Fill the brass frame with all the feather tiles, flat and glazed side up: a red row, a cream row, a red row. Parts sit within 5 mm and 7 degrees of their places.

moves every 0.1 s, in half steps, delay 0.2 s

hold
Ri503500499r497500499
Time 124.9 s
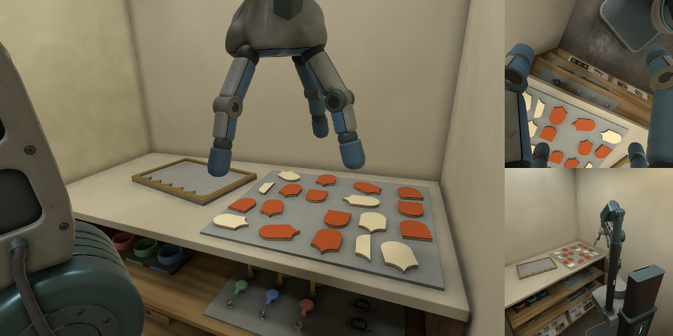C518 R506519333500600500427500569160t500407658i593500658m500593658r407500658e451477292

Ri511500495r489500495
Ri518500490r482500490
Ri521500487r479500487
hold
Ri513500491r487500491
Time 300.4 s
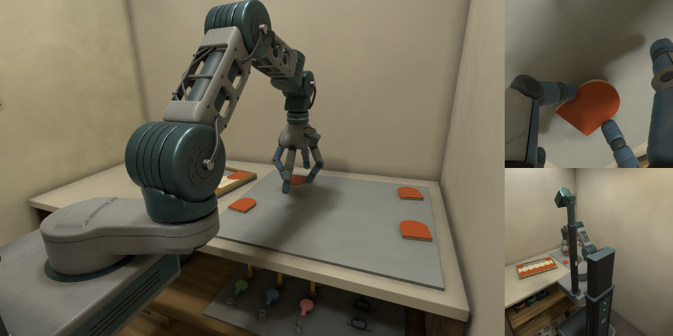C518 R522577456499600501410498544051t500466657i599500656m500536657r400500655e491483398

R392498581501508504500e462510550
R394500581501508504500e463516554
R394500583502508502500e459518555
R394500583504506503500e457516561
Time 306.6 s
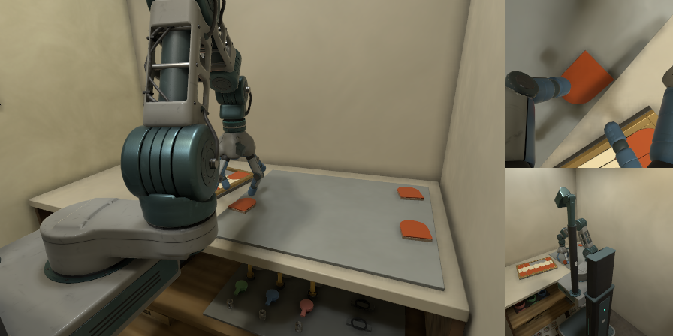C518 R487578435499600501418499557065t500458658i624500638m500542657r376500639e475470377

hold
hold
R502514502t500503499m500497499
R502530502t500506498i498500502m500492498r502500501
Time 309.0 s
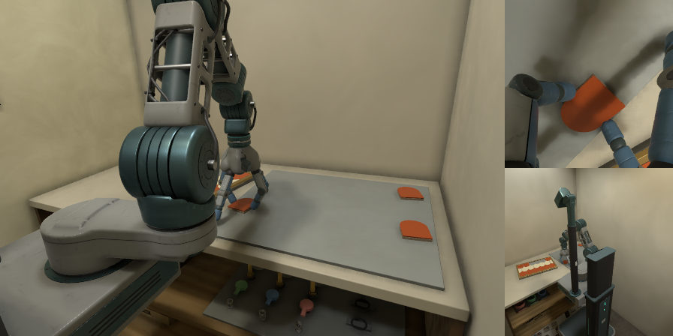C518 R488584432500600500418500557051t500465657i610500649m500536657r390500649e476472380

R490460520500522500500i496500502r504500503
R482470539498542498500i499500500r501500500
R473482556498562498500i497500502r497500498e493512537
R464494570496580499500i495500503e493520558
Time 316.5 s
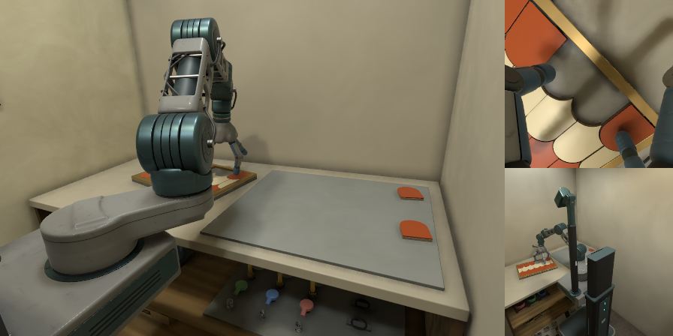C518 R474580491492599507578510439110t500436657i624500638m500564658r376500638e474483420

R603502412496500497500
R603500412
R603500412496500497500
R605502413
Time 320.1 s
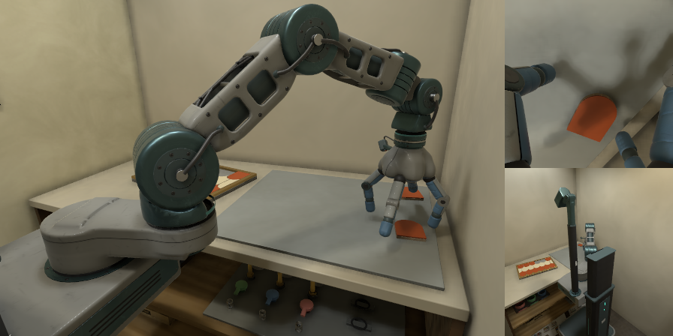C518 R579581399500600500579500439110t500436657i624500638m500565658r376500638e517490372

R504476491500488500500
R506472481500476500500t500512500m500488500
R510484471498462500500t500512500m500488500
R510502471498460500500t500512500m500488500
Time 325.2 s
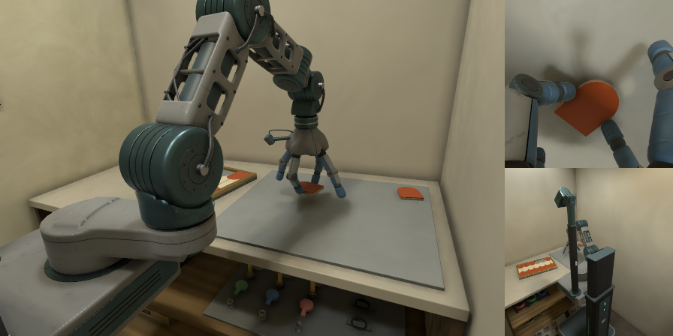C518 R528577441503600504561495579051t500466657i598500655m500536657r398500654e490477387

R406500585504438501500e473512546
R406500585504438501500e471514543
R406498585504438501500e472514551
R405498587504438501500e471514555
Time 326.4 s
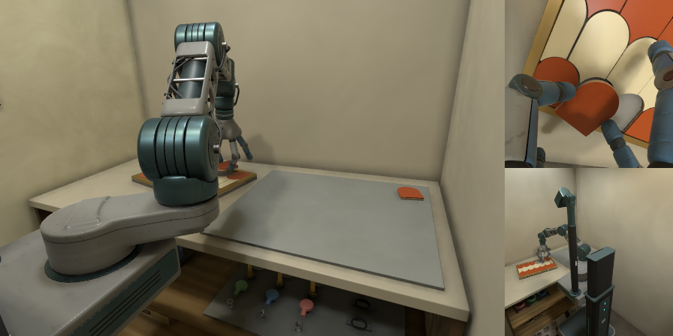C518 R467577496492599507434489574051t500466657i598500655m500536657r398500654e470490425

R480514519502486500500
R493506507
hold
hold
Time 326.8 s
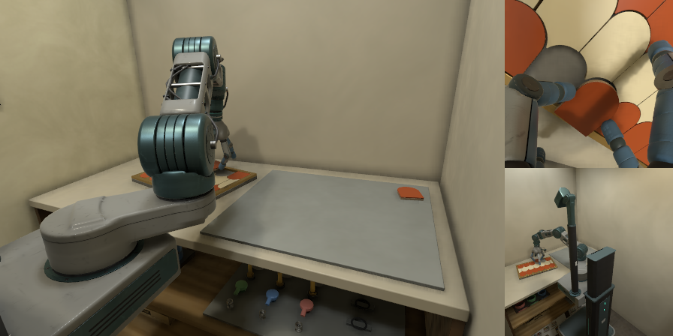C518 R460580503491599506422489561051t500466657i598500655m500536657r398500654e467493431

hold
hold
R498502500502500502500
R496506501
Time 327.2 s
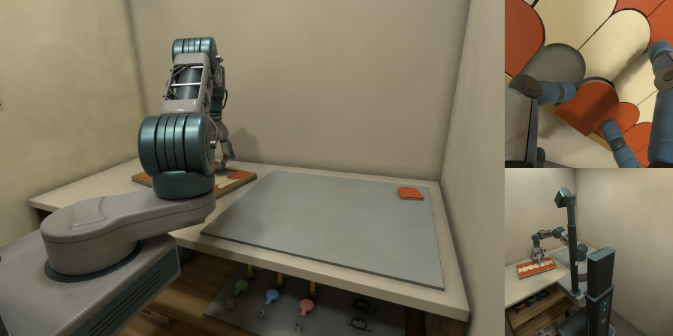C518 R460580503491599507422489562051t500466657i598500655m500536657r398500654e467493430

R498508502
R498510502
R502508500
R505504497
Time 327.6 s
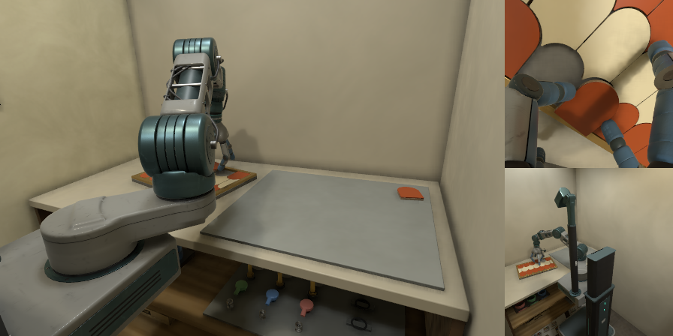C518 R459582504490599507422487562051t500466657i598500655m500536657r398500654e467494431

R504504499
R502508498
R500508498
R498504498
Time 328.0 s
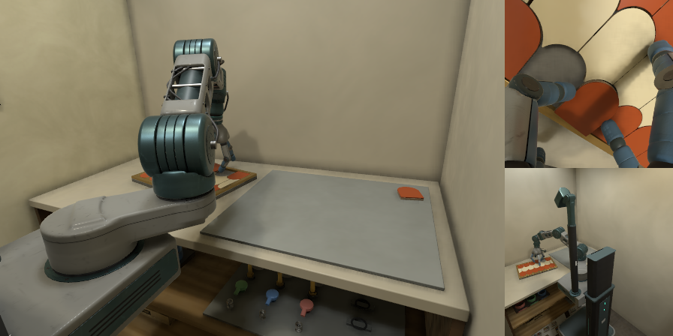C518 R460583503490599507422487562051t500466657i598500655m500536657r398500654e468494431

hold
hold
Rt500505499m500491498
Rt500502499m500497499
Rt500499500m500501500
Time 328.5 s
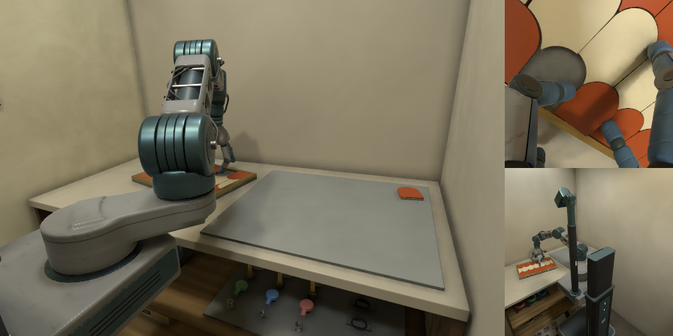C518 R460584503490599507422487562051t500466657i597500655m500536657r398500654e468494431

Rt500497500m500503500
Rt500495500m500505500
Rm500504500
Rt500495500i504500498r497500498
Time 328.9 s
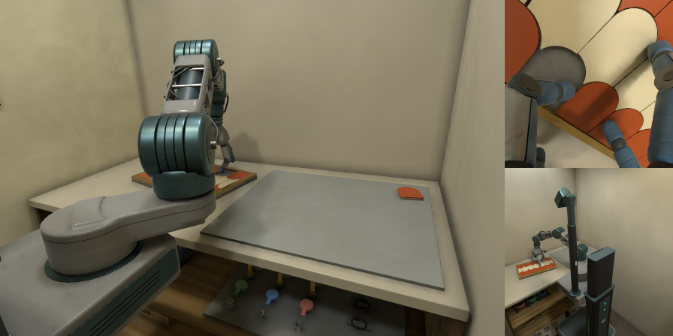C518 R459584503490599507422487561056t500463656i597500655m500539657r398500654e467494431

hold
Rt500496501i505500498
R500498500i502500499
R500494500
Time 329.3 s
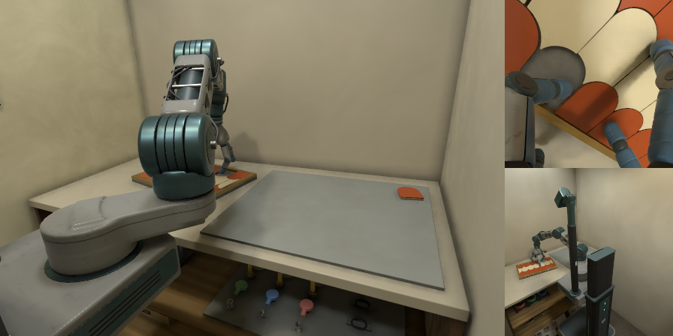C518 R459583503490599507422487561063t500459656i602500653m500541657r396500653e467494431

R500482500i499500500
R500472500i508500496m500501500r493500496
R500462500495500495500i515500491r487500491
R500458502492500488500r486500490
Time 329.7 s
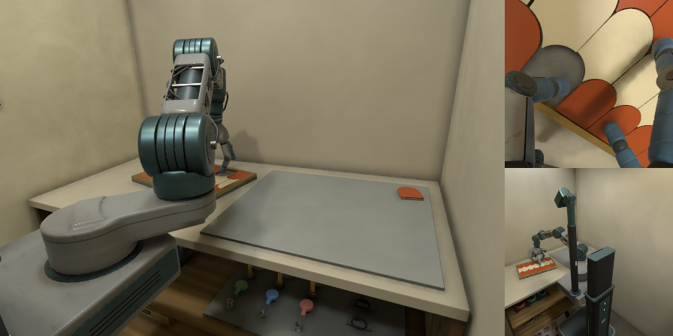C518 R459580503490599507422487562065t500457657i602500653m500541657r394500652e467493430

R498458502491498486500i513500491m500501500r490500492
R498460500491498486500i510500492r492500493
R500474500494500491500i508500494r494500495
hold
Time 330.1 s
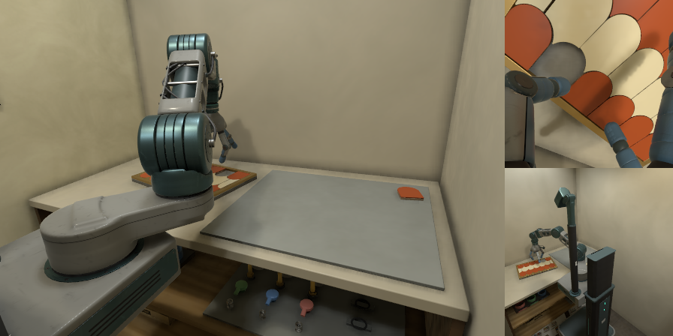C518 R460571503498600501421498561066t500457657i619500643m500542657r381500642e463491432

Ri503500498
Rr499500499
hold
B496500506
B490500515
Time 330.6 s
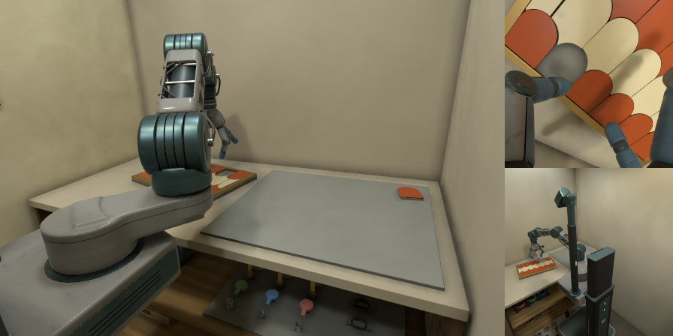C518 R460570503500600500421500562066t500457657i624500638m500543657r376500638e462491432

B484500527
R496498499 B477499538
B471499547
B466498554
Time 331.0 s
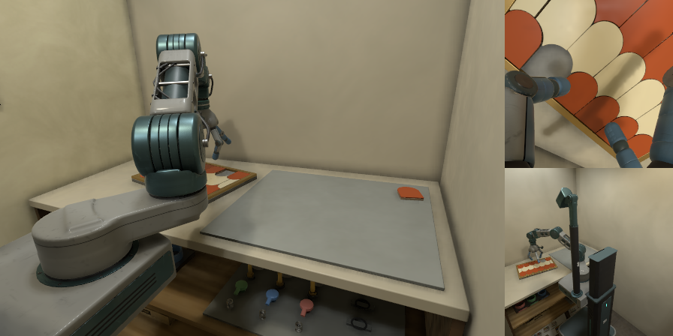C518 R445570499500600500417500555066t500457657i624500638m500543657r376500638e452491429

R498498498 B461498561
B457497567
B454497571
R500500500 B452497574
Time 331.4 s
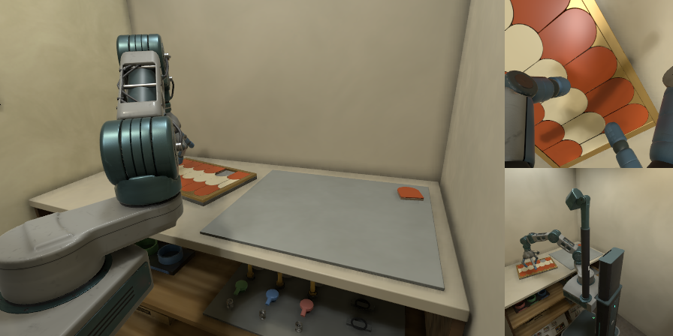C518 R414570487500600500409500541066t500457657i624500638m500543657r376500638e429491417

B451497575
R500500500 B452496576
B453496575
B454497570
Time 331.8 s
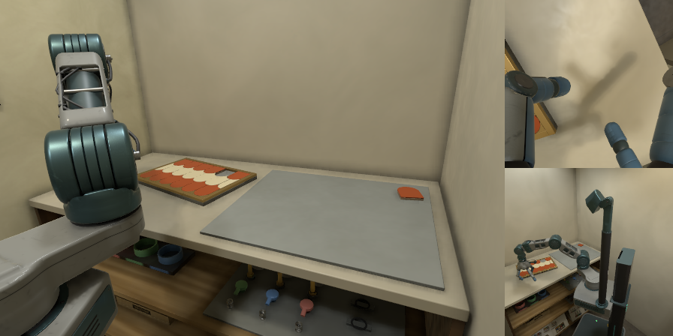C518 R368570457500600500401500516066t500457657i624500638m500543657r376500638e405491396

B457497564
B461498560
B466498553
R504500503 B472498544
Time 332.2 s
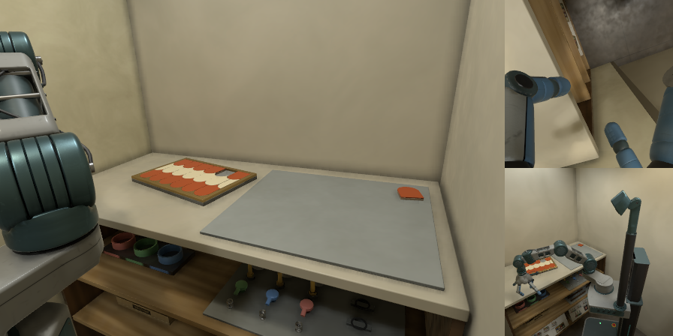C518 R339570425500600500400500495066t500457657i624500638m500543657r376500638e388491373

B478499535
B484499523
B490499514
R502502502
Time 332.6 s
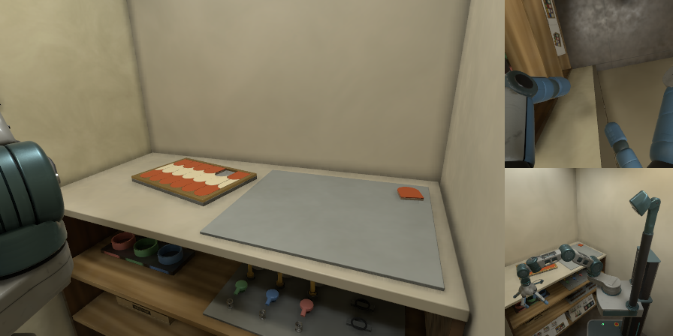C518 R328570407500600500401500484066t500457657i624500638m500543657r376500638e381491360

B498499494
B496499484
R502498498 B494500472
R502498500 B492500461
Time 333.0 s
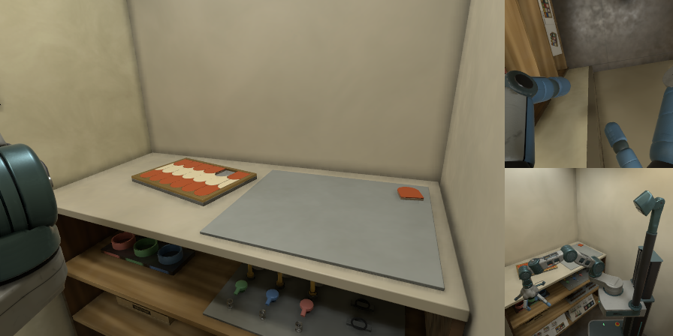C518 R329571405500600500401500484066t500457657i624500638m500543657r376500638e383491359

R504500503 B489500452
B487500444
R502498498 B485500436
B484501429
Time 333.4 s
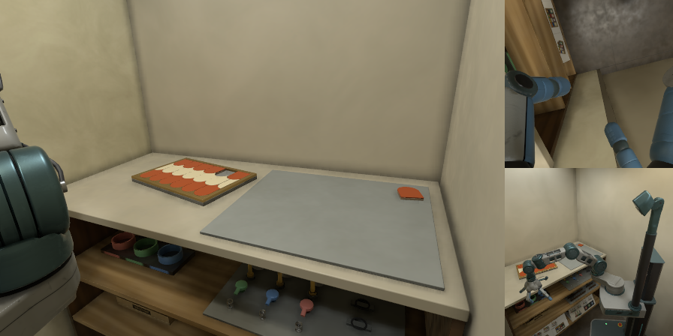C518 R348570411500600500400500496066t500457657i624500638m500543657r376500638e397491358

B483501424
R502500500500502500500 B482501421
B481501419
B481501418
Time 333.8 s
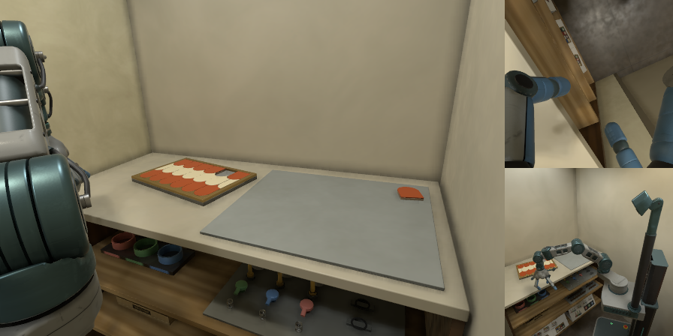C518 R382570417500600500402500518066t500457657i624500638m500543657r376500638e419491354

B481501419
B482501423
B483501427
B485501433
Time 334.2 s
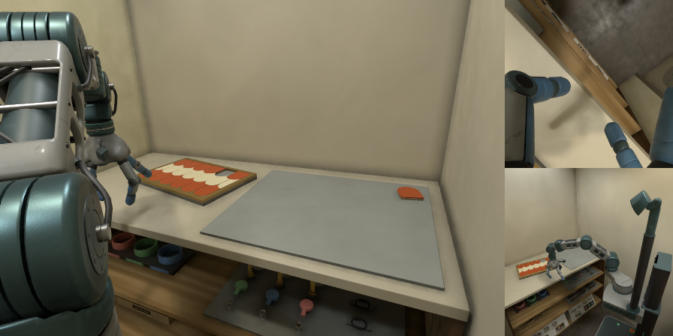C518 R420570413500600500409500541066t500457657i624500638m500543657r376500638e441491344

B486501441
B488501450
B490500459
R498500502 B493500470
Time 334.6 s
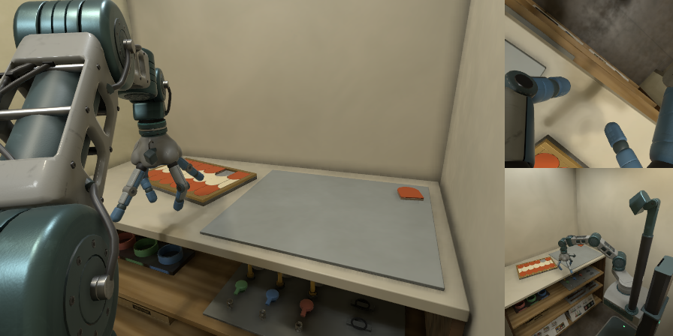C518 R452570403500600500419500559066t500457657i624500638m500543657r376500638e456491333

B495500481
R498500502 B498500492
R496500501500498500500 B504500499
R498500502 B512500502
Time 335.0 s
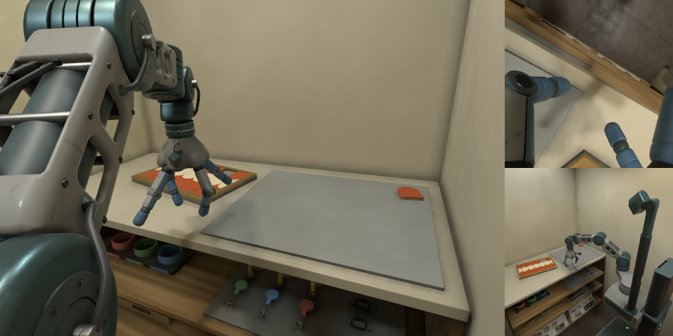C518 R461570399500600500423500564066t500457657i624500638m500543657r376500638e461491328

B522500503
B533500503
B542501504
B549501504
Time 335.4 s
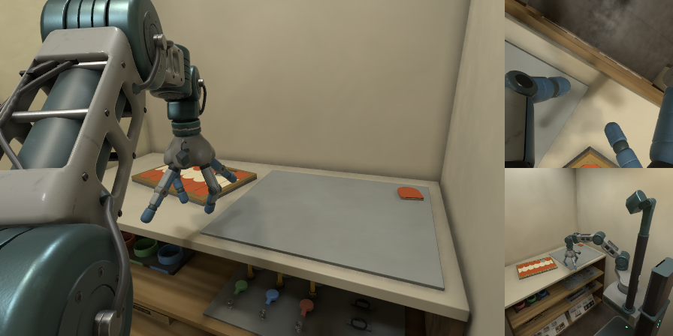C518 R465570405500600500423500564066t500457657i624500638m500543657r376500638e466491336

B555501502
B560500500
B564500500
B565500500
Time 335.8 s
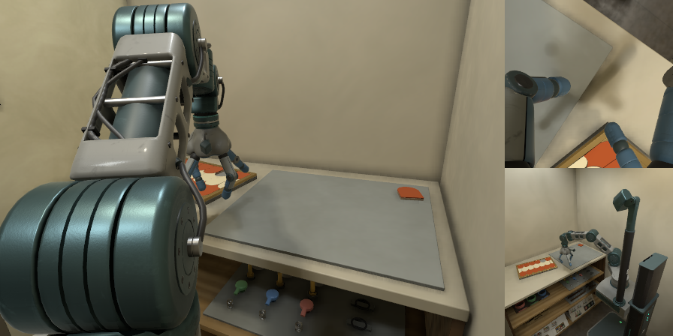C518 R474570426500600500423500563066t500457657i624500638m500543657r376500638e476491358

B565500501
B564500501
B561500501
B556500500
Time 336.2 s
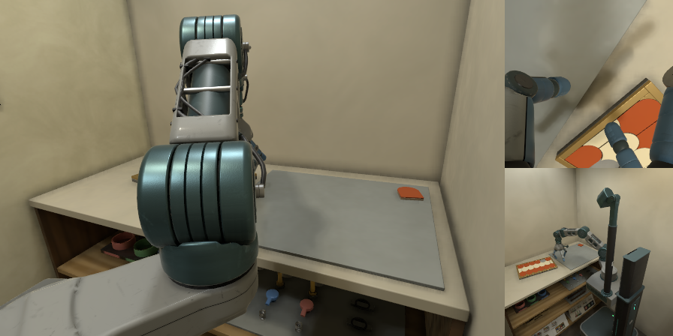C518 R487570452500600500423500563066t500457657i624500638m500543657r376500638e489491384

B549500500
B541500500
B533500500
B524500500
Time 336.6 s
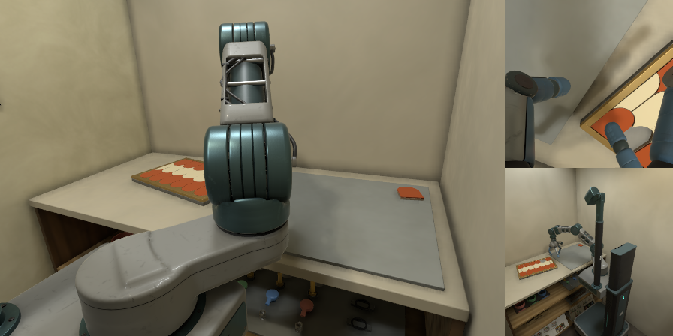C518 R498570474500600500423500563066t500457657i624500638m500543657r376500638e499491404

B513500500
hold
hold
hold
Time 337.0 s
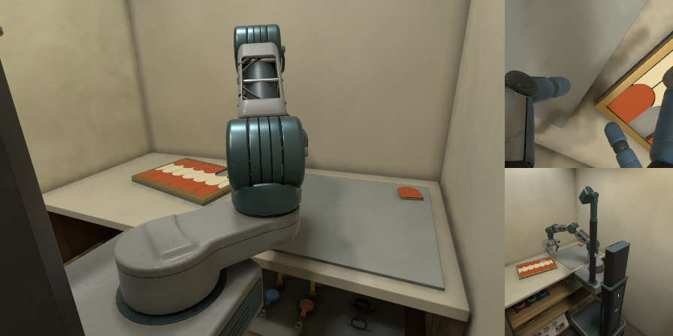C518 R501570481500600500422500563066t500457657i624500638m500543657r376500638e502491411

hold
R513500494500510500500t500501500m500499500 B500500500
R529502487500522500500t500504499i499500501m500494499r501500501
R555506478500540500500t500501500i500500499m500498500r500500499
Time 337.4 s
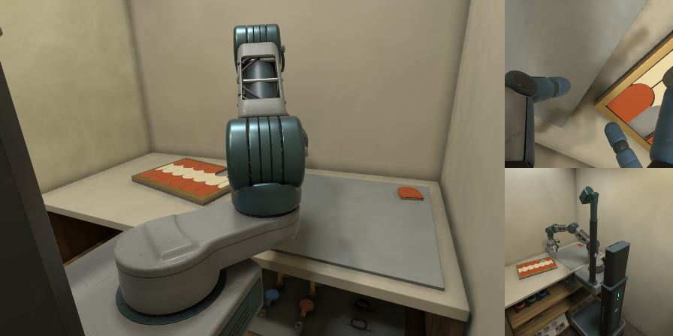C518 R502570481500600500423500564066t500457657i624500638m500543657r376500638e502490410

R580508469500560500500t500504499i499500501m500493499r501500501
R604508457500576500500t500500501i501500499m500499500r500500499
R615508453500584500500t500504499i498500502m500494499r502500502
R620510450500588500500t500500501i501500499m500502501r499500499
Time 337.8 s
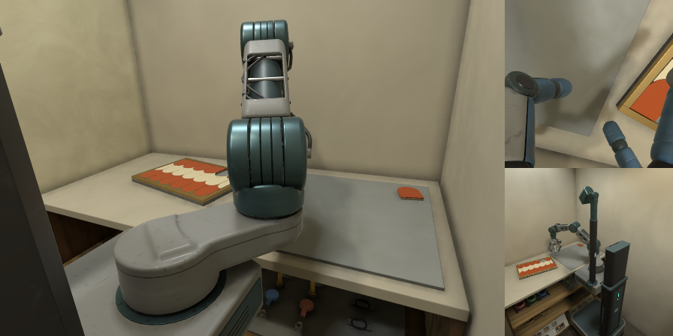C518 R518572474500600500457500590058t500461657i624500639m500537657r377500639e510488405

R619510452500590500500e558506466
R622512451500590500500i501500499e557508468
R622512451500590500500e556508474
R619512452500588500500
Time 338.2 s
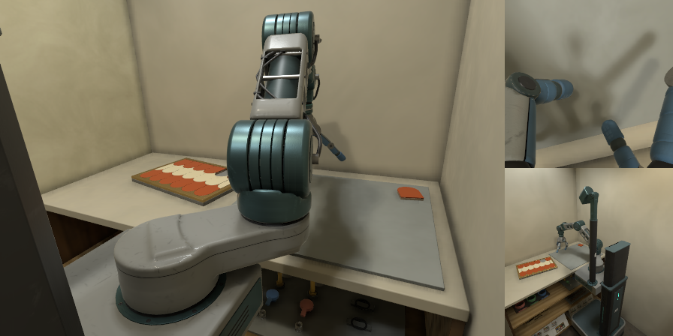C518 R544574464500600500522500597059t500461658i624500638m500539657r376500638e522489398

R620510450500588500500
R620504450500590500500
R619502452500590500500
R619500452500588498500
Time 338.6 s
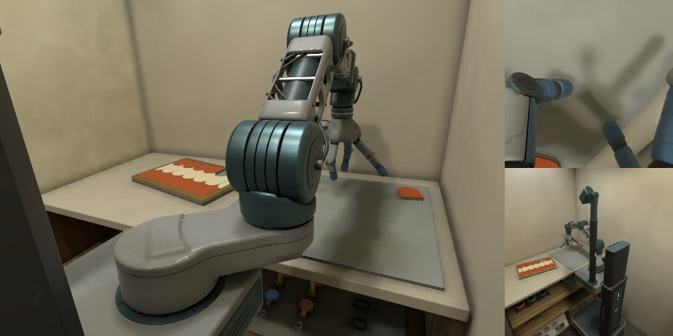C518 R567576454500600500573500569059t500461658i624500638m500539658r376500638e534491394

R619502452500588498500
R608504456500580498500
R593512463500568500500
R564518476500548500500
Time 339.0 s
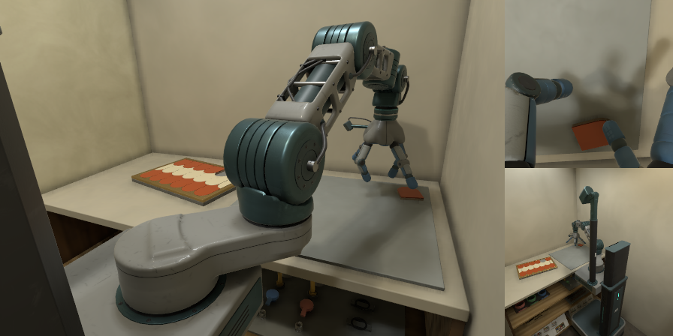C518 R592576444500600500600500509059t500461658i624500638m500539658r376500638e546498392

R540520483500530498500
R518512493e509516496
R504502499500504498500
hold
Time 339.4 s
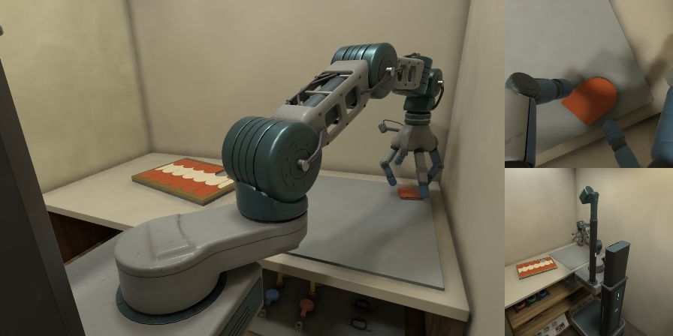C518 R605580439500600500597500477059t500461658i624500638m500539658r376500638e551504392

hold
R500500502500498500500
R500500500
R500508500
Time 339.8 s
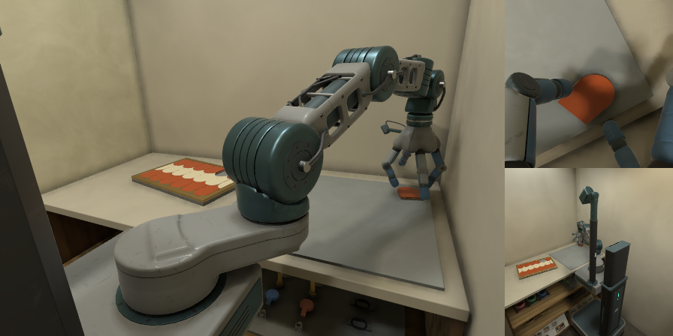C518 R605580439500600500597500477059t500461658i624500638m500539658r376500638e551505392

R498522500
R498530500
R500530500
R500520500
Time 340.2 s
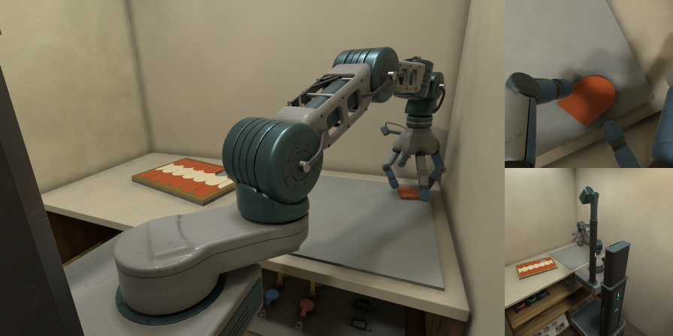C518 R605583439500600500597500477059t500461658i624500638m500539658r376500638e551506392

hold
hold
R500506500t500505500m500495500
hold
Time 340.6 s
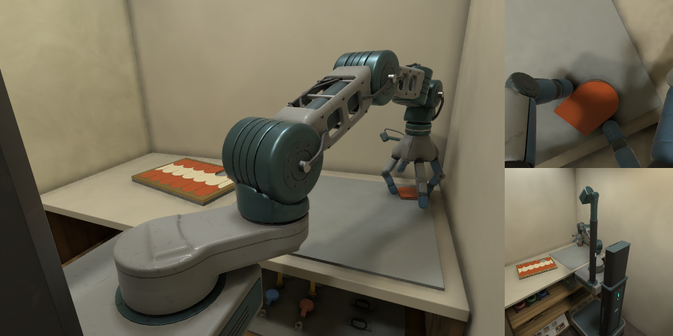C518 R605585439500600500597500477059t500461658i624500638m500539657r376500638e552506392

hold
Rt500506500m500494500
Rt500503500m500497500
Rt500505498i499500501m500494498r501500501
Rt500507497i494500505m500489496r505500505
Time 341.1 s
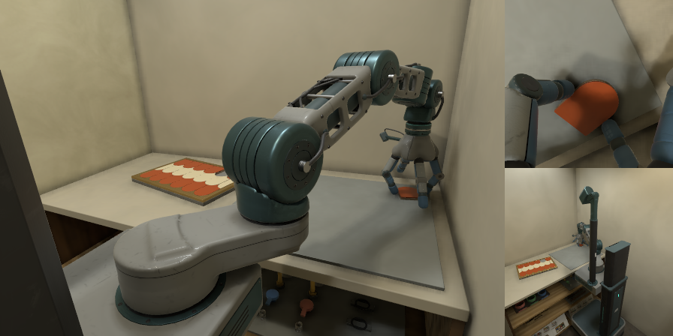C518 R605585439500600500597500477054t500464658i624500638m500537658r376500638e552506392

Rt500509496i493500506m500486495r507500506
Ri493500506
R498506500i493500505r507500505
Rt500507498i493500505r507500505
Ri493500505r507500505
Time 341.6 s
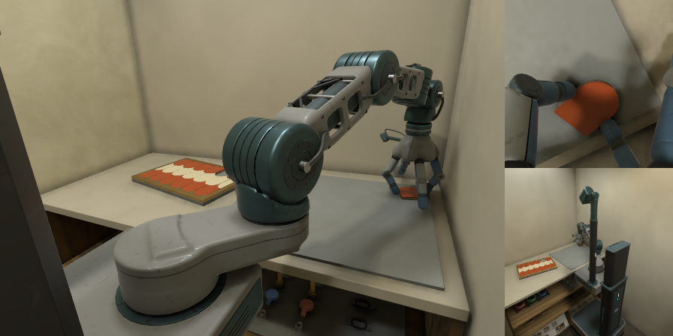C518 R605586439500600500597500477051t500465657i617500644m500535657r382500643e552506392

R498504500i493500505r507500505
R498490500i493500505r507500505
R496476501500498502500i493500504r507500504
R487462506500492502500i494500504r507500504
